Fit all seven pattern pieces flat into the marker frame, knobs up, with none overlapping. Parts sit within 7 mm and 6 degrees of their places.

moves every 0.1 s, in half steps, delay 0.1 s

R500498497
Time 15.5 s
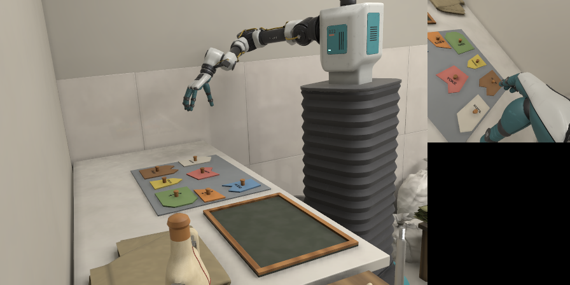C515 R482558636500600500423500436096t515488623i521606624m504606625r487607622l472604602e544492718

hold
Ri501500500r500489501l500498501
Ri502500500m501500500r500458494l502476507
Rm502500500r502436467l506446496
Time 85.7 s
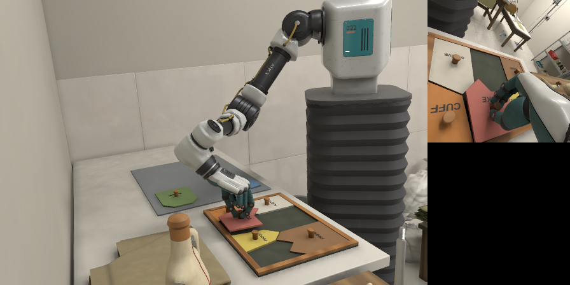C515 R508610479509600498596491474007t516533624i524556625m507554625r490542560l479540555e520553550

R504498499498492501500
R504500499
R503502498
R503506500500498500500
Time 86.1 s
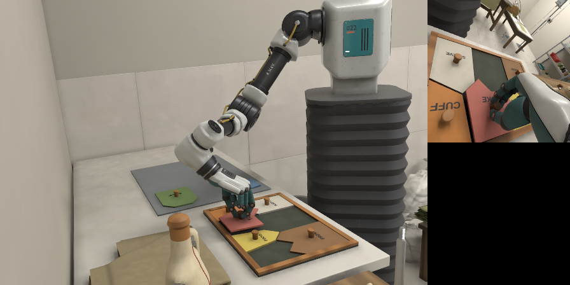C515 R509610479508600498597492478007t516533624i524556625m507554625r490542560l479540555e521553549

R503508500
R501508502
R503506500
R500502500
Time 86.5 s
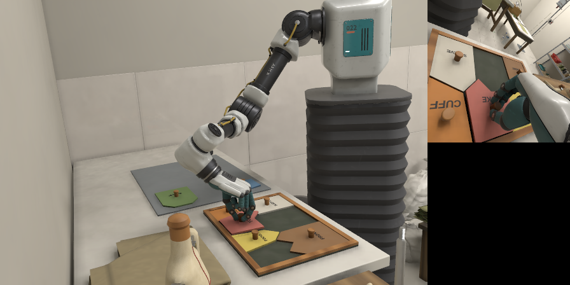C515 R509613479508600498597491478007t516533624i524556625m507554625r490542560l479540555e521554548

R497498500
R497498500498500504500
R500502500498500507500
R503504500496500508500
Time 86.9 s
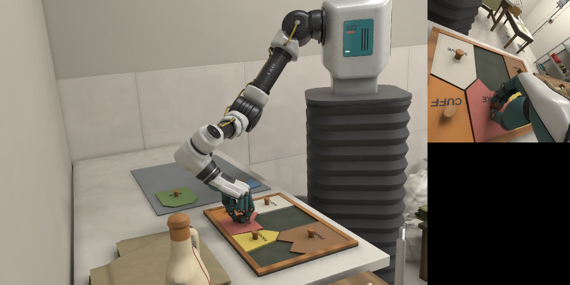C515 R508613479507600497597493478007t516533624i524557625m507554625r490542560l479540555e522554548

R503502500
R503500500498500504500
hold
hold
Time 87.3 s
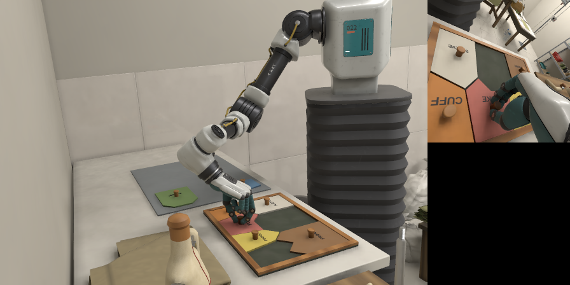C515 R508614478504600495598495479007t516533624i524557625m507554625r490542560l479540555e522555549

Rt499503499i500498499
Rt500501500i500499500m500499500
Rt500499500i500501500m500501500
Rt500497500i500503500m500503500
Rt500495500i500505500m500506500
Rt500491500i501512500m500516500r500500502l500500502
Rt500491500i500510500m500513500l500499504
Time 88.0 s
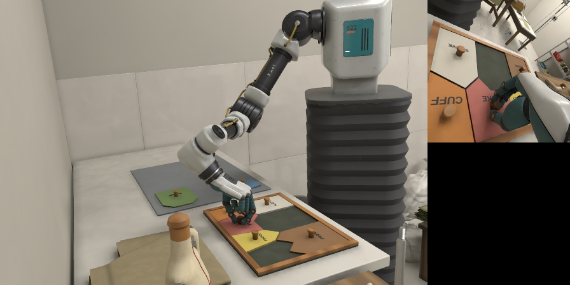C515 R508614478504600496598496478014t516530624i524561625m507559625r490542560l479540555e522555549

Rt499491500i499506500m500508500
Rm500501500r500500502
Rt499496501l500500502
Rr500500502
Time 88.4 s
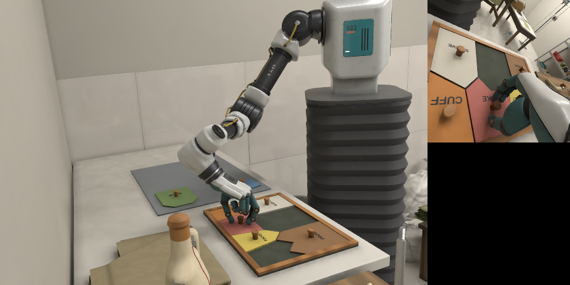C515 R508614478503600495598496479033t515521624i523569625m507569625r490542563l479539559e522555549

R501494502
R501490502t500499500r500499501
R501476502t500502500r500499501
R499462506t500505500
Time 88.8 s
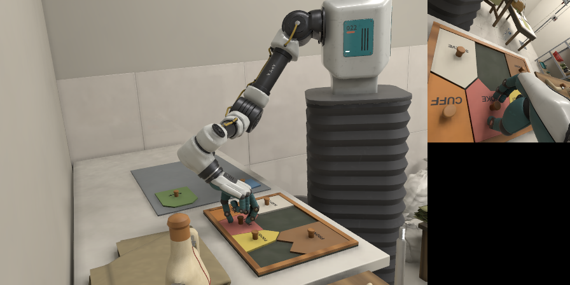C515 R508612478504600495598496478034t515520625i523569625m507569625r490541565l478539560e522554550

R481442524501498502500r500499501
R460432550503496500500
R438446574503492500500
R426474591503490500500
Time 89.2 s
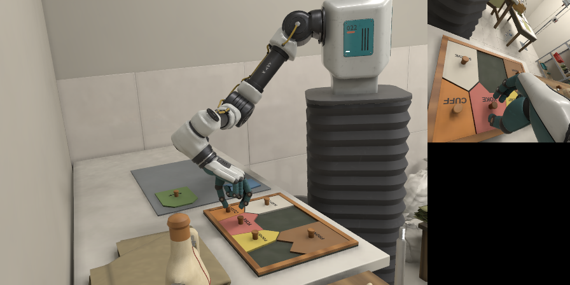C515 R501602487503600497598497481029t515524625i523569625m507569625r490540566l478539560e512547559

R420494596501490502500
R420498596501490502500
R420496596501490502500
R421496595501490502500
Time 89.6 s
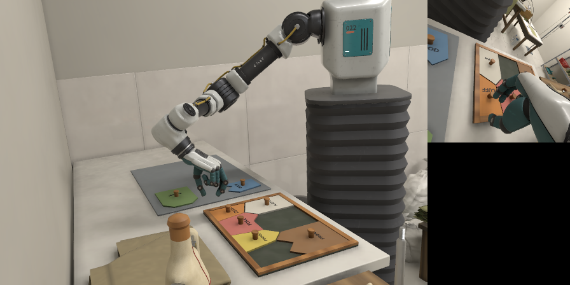C515 R485601505502600498599498488029t515525625i523569625m507569625r490540566l478539560e503536569

R421496595501490502500
R421496595504490502500
R420498596504490502500
R423500591502490503500
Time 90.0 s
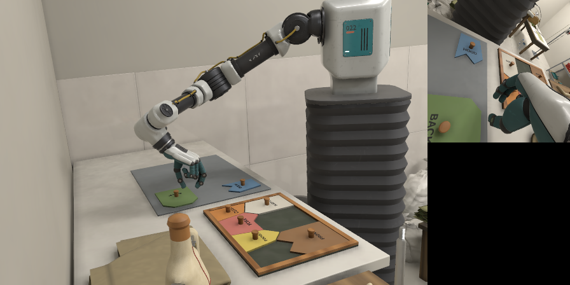C515 R468601524501600499600499495029t515525625i523569625m507569625r490540566l478539560e498528573

R438510574501492502500
R457520555501494502500
R480526530503496500500
R496520511
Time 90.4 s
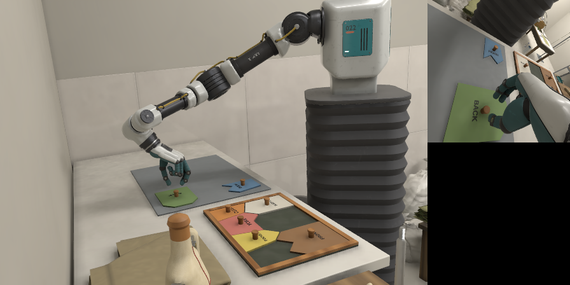C515 R458605536501600499600499499029t515525625i523569625m507569625r490540566l478539560e498530567

R504510499502498503500
R507502500
hold
hold
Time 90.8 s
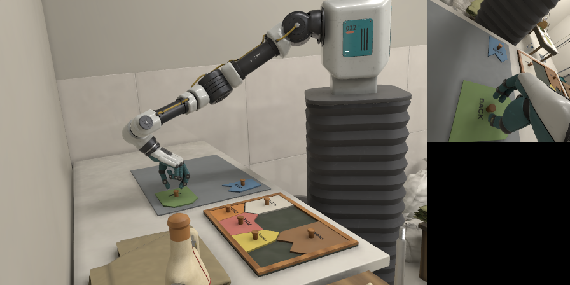C515 R458607536500600500600500500029t515525625i523569625m507569625r490540566l478539560e499531566

hold
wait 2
R507494500
hold
hold
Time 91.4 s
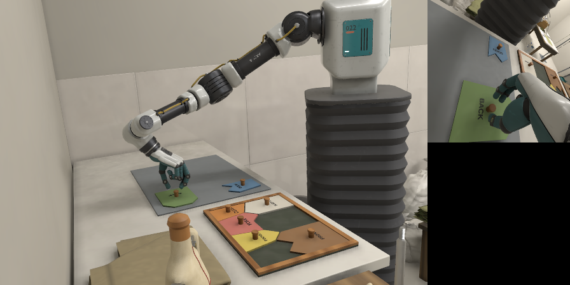C515 R458607536500600500600500500029t515525625i523569625m507569625r490540566l478539560e499531567

hold
R506504498t500506500i500496500m500495500
R506512498
R506522498t500506500i500495500m500495500
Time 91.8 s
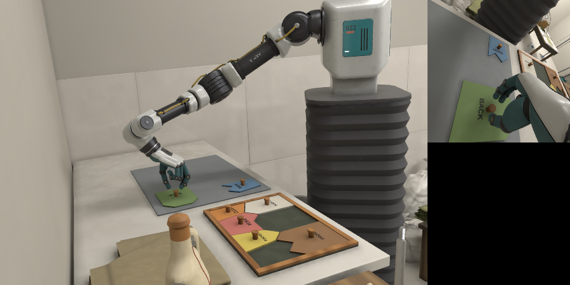C515 R458609536500600500600500500022t515529625i523566625m507565625r490540566l478539560e500532565

R506522501t500505500i500495500m500495500
R506518501t500505500i500495500m500495500
R506512501t500505500i500495500m500495500
Rt500500499i500495500m499500500
